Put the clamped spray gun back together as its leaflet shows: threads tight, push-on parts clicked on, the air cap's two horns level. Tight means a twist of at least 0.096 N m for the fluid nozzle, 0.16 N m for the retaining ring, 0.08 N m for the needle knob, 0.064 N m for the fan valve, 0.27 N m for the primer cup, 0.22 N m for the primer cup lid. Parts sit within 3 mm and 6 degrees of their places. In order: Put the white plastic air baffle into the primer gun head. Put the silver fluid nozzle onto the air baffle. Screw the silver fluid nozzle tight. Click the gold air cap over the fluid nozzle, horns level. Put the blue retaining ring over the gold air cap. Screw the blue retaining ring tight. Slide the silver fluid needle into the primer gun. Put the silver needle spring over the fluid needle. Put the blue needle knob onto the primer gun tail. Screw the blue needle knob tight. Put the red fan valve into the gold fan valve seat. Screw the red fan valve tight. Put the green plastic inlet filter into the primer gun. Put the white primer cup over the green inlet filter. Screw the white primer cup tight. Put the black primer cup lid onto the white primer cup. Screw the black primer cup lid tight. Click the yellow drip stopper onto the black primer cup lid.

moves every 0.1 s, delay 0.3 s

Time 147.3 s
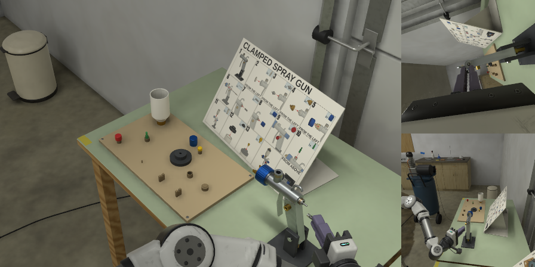C541 R560717427479503598495600496007e490678379

R503501505
R503501506
R503500506
R503500505500501500500
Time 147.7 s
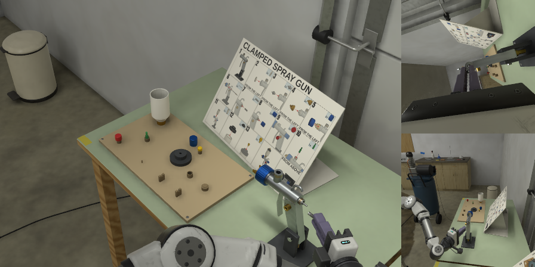C541 R561717428480503598495600496007e490678379

R502500505
R500500506
R498501506
R497501506
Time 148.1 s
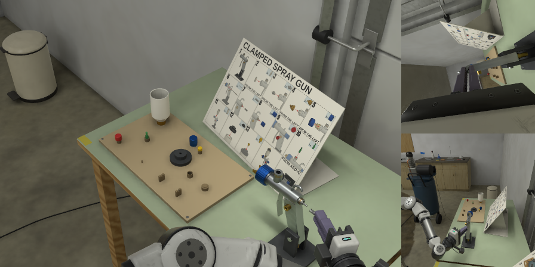C541 R562717430480503598495600496007e491679379

R497500505
R497499505
R496500504
R496500504
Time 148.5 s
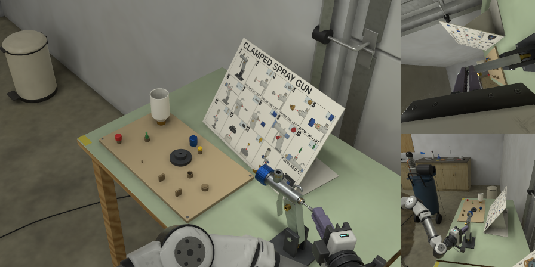C541 R561717433480503598495600496007e490679380

R496500505
R496499505
R496500505
R496500504
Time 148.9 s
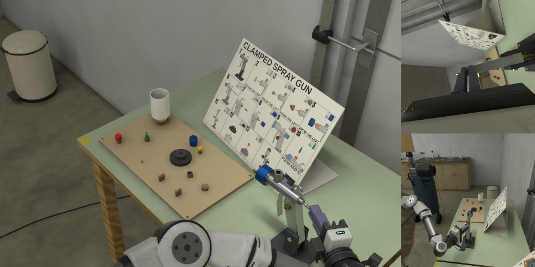C541 R560717435480503598495600496007e489679382

R496500505
R496500505
R496500505
R497500504
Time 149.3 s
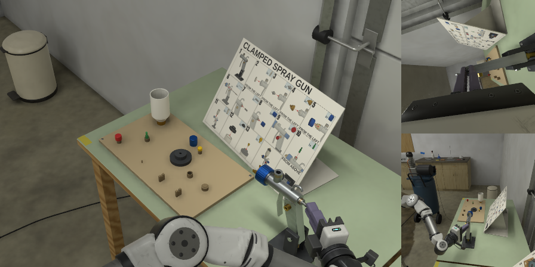C541 R558717436480503598495600496007e488678383

R498500503
R498500503
hold
hold
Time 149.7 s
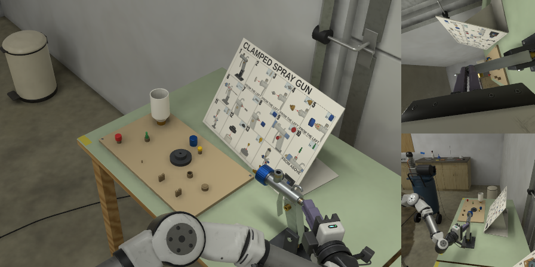C541 R557717438480503598495600496007e486677385

R499500502500500500516
hold
hold
hold
hold
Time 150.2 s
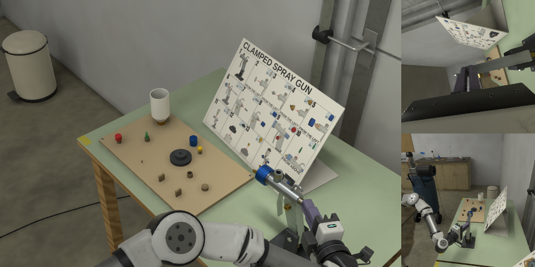C541 R557717438481503598495600496007e486677385

hold
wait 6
R504500495e504499494
R507500491
R507499487499500497500
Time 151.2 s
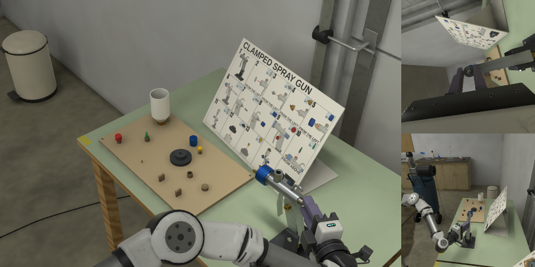C541 R556717439481503598495600496023e486677386

R501499487496499493503
R493496487492498486500
R485495488488496479507
R476494488483494469500
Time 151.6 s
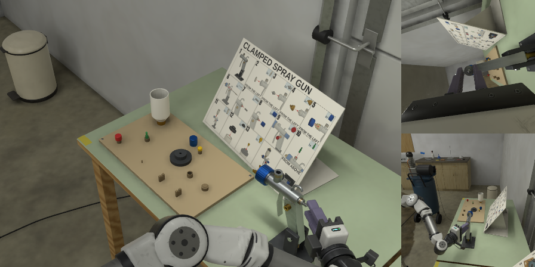C541 R558717435480504598498600495023e488677383

R471496490480491462503e460477537
R467497495479487457500e452483541
R467500499478482455500e448493541
R467502504479478455500e445499539
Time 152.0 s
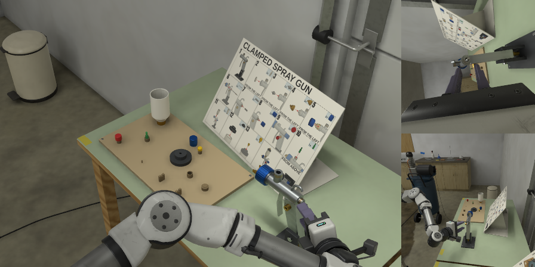C541 R552715430481529594530593477033e481671390

R468503507479474456505e445497533
R469505511480470458500e446504529
R470505514481467461500e448514526
R471508518482463464500e452524523
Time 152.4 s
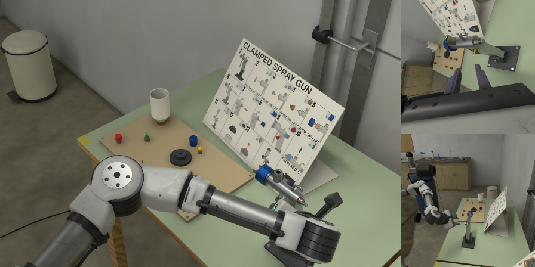C541 R539715430489564576582549471038e461666406

R473508520482461467504e458525518
R474510522482458471500
R474510524483456473500
R475511526484454477500
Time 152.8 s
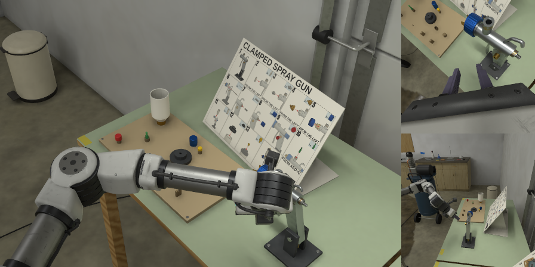C541 R527717436499585553599495510042e441671417

R476511527484453479500e475524505
R478512528485451483500e482521503
R478512530486450485503e487517502
R479513530487449488500
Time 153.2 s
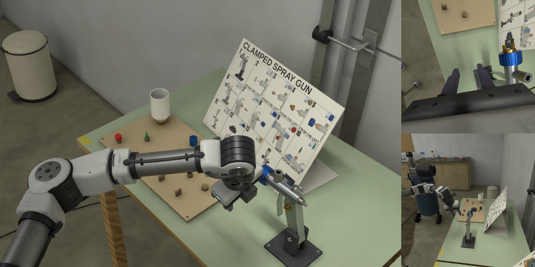C541 R517721445505594533569473568042e427682422

R479514531487449490500
R480513531488448492500
R481514533489448494500e501507499
R482515534490448496500
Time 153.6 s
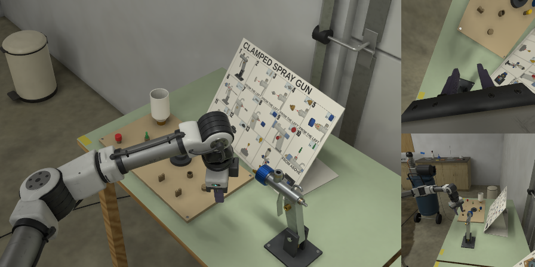C541 R509726457507598518503482598045e421690423

R482515535491448498500
R483516534493450500500
R485515533494454501500
R488512528496462501500
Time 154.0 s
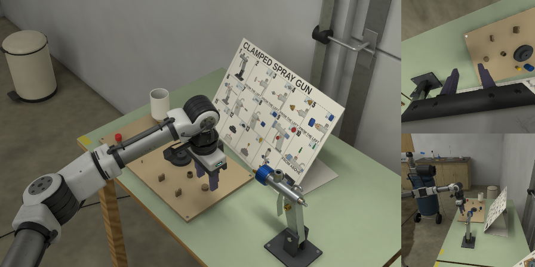C541 R501731471505600507436498577045e422694422

R490510524498470502500
R493506517499480502500
R496504511500488501500
R498502505500494500500
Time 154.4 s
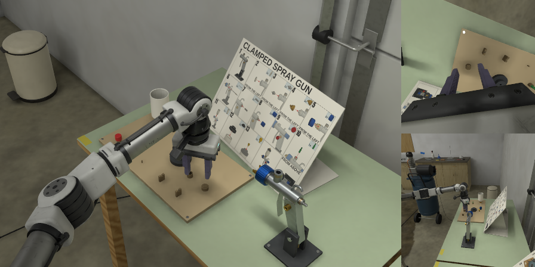C541 R496737483502600501404502527045e429694421

hold
hold
hold
B503502500
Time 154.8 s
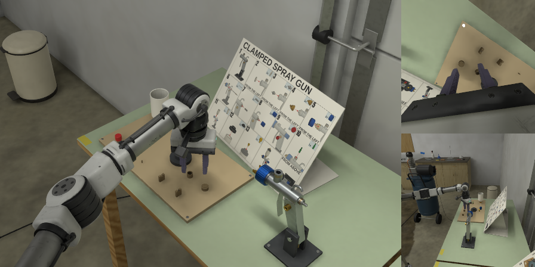C541 R494739487500600500401500511045e434693420

B511508500
B523517500
R500502502 B536525500
B546532499
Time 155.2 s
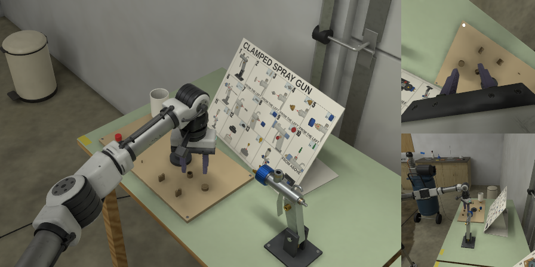C541 R494738487500600500401500511045e434693421

B552536499
B554538499
B552537500
B548534500
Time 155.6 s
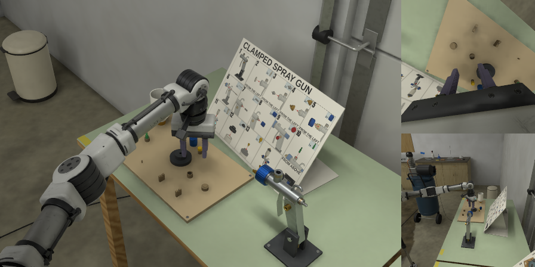C541 R494739505500600500401500512045e434693436

B541529500
B531522500
B518513500
hold
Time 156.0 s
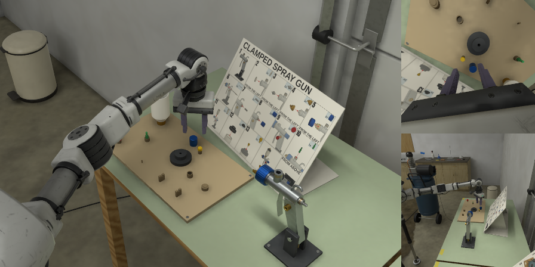C541 R494739530500600500401500512045e434693461

hold
hold
hold
hold
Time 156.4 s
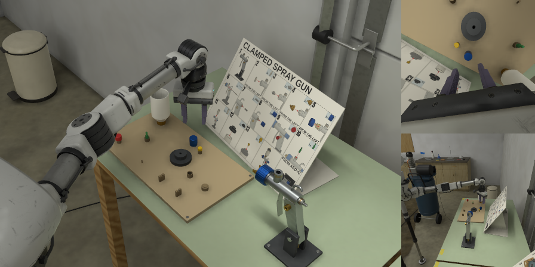C541 R494739539500600500401500512045e434693472

hold
hold
R500501500501497499500
R500504500503492498500
R500508500504483497500
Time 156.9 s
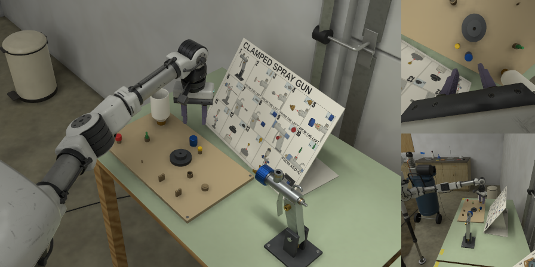C541 R494739538500600500401500512045e434693472

R500511499503476496500
R499515497499475499500
R499518495496479502500
R499516496496487503500
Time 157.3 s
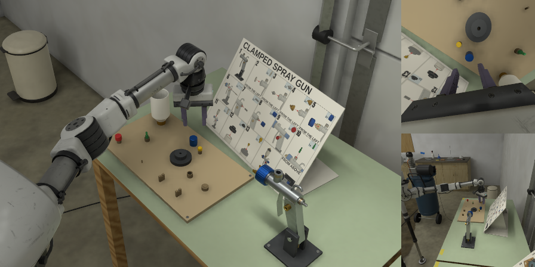C541 R494741538503600504400503496045e430696472

R500513498497494502500
R499507499
R500504499
hold
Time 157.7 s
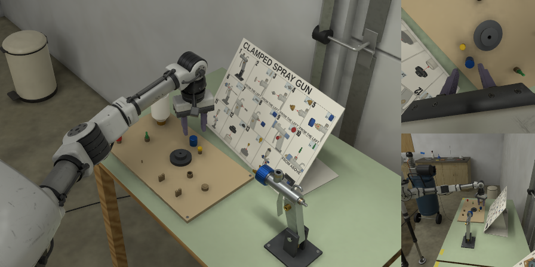C541 R494747537501600501404501471045e431700472

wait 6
R500500499
hold
hold
hold
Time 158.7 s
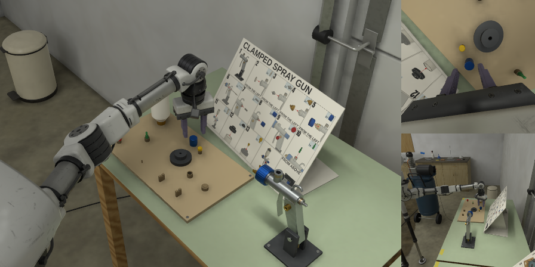C541 R494748536500600500404500471045e431700472

R499501500500503500500
R499502499500507500500
R499505499500513500500
R499508498500517500500
R498511498500516500500
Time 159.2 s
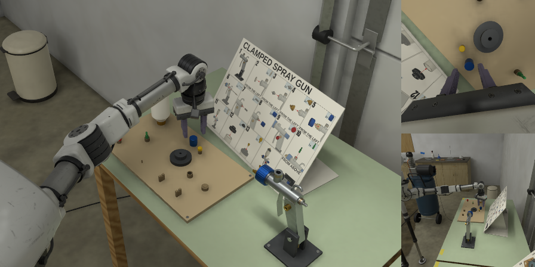C541 R494749536500600500404500472045e431701472

R498512499500511500500e496502501
R499513500
R500511500500501500469
R500508499
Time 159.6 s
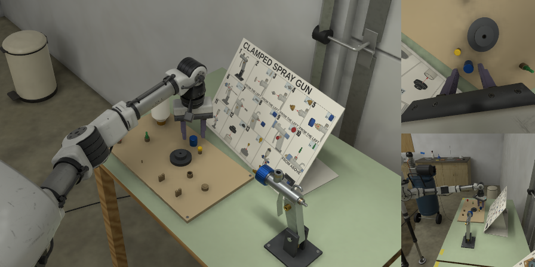C541 R493751535500600500400500492045e430703472

R500503500
hold
hold
hold
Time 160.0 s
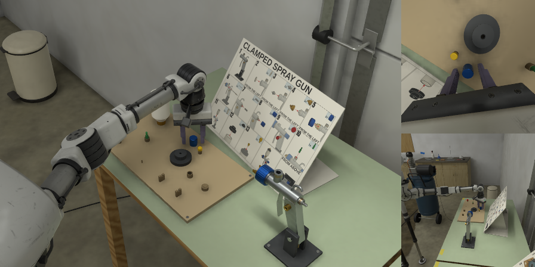C541 R493756535500600500400500496045e429704471

hold
hold
hold
hold
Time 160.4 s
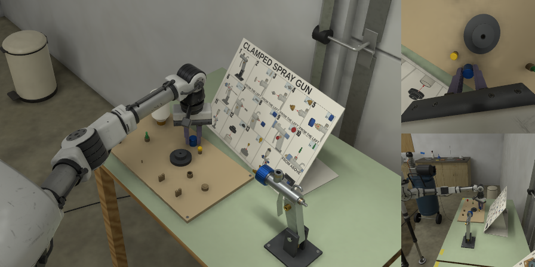C541 R493756535500600500400500496023e429704471

R500494500
R500487499501501500500
R496476498505502498500
R491468495509504496500
R483462492515505495500
R479460489519506495500
R474460484523506497500e438503496
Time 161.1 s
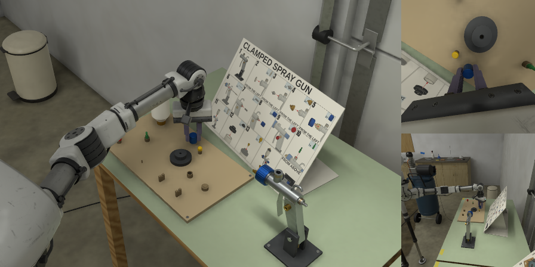C541 R493751535501600502400501497023e426703472

R471460481524506501500e444496494
R471465480521504506500e456491494
R474473481515502508500e472488496
R481484486509501509500
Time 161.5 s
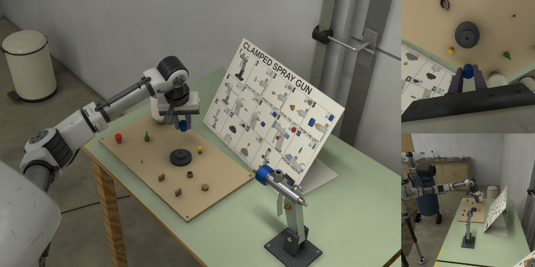C541 R485736531509596527400508506023e404705472

R487490491505500507500
R494496496
R498499499501499502500
hold
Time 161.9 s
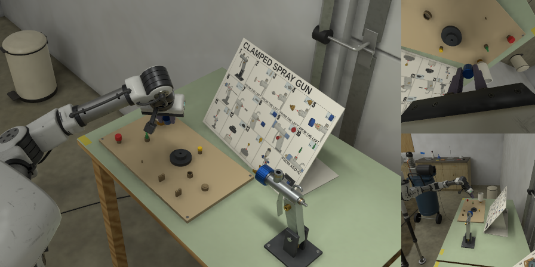C541 R474724523503587548401497511023e390701470

hold
hold
B499499500
B498497500
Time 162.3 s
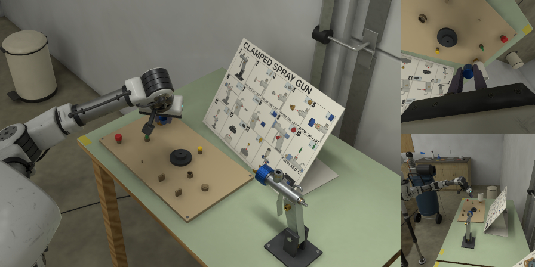C541 R473723522499586550401493510023e390700471

B497493500
B496490500
B494486500
B492483500
B490479500
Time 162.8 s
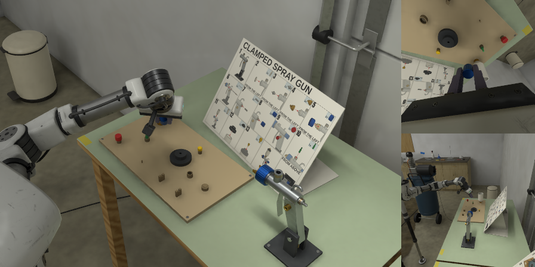C541 R473723521499586550401493510023e391700469

B489476500
B487473500
B486470500
B485467500
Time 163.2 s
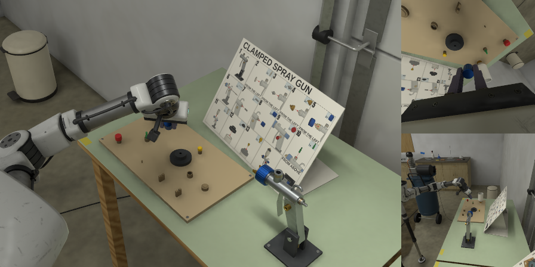C541 R477723515499586550401493510023e394700463

R500499499 B484464501
B483462501
B482460500
B481458500
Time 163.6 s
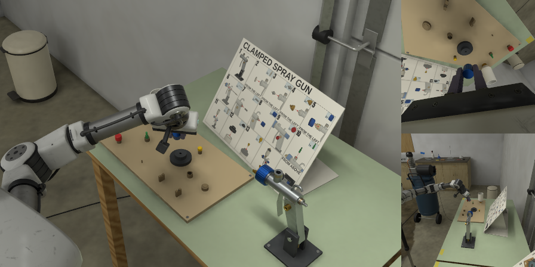C541 R483723504499586550401493510023e401700452

B480456500
B479454500
B478453500
B478452500
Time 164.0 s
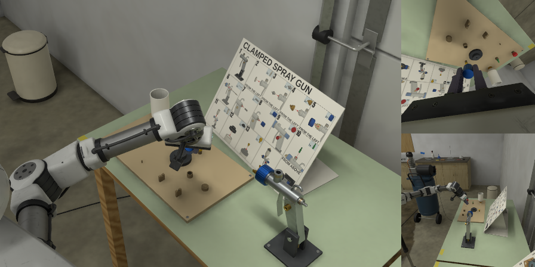C541 R492723489499586550401493510023e410700437

B478451501
B478451500
B477451500
R500500500 B477451500
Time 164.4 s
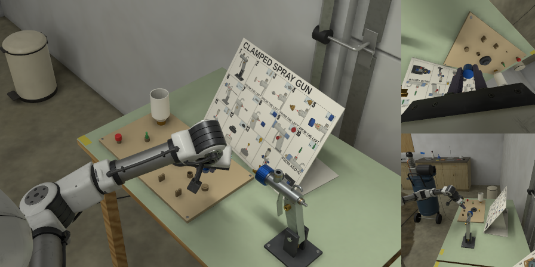C541 R503723471499586550401493510023e420700420

B477451501
B478451501
B479452500
B479454500
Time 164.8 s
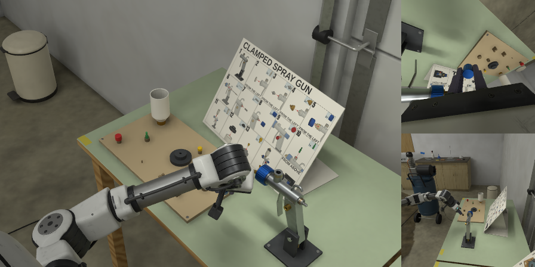C541 R514723453499586550401493510023e431700401

B479455500
B480457500
B481459500
B482461500
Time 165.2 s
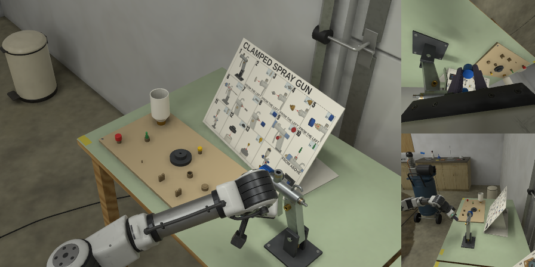C541 R524723435499586550401493510023e442700383

B483463501
B485465500
B486468500
B487471500
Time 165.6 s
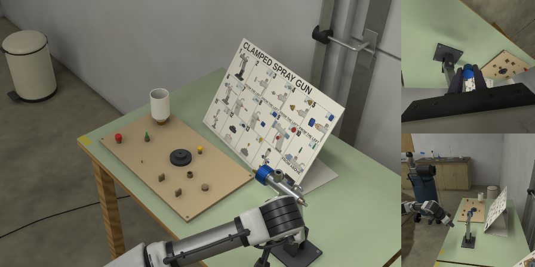C541 R534723419499586550401493510023e451700367

B488475501
B490478500
B491481500
B493484500
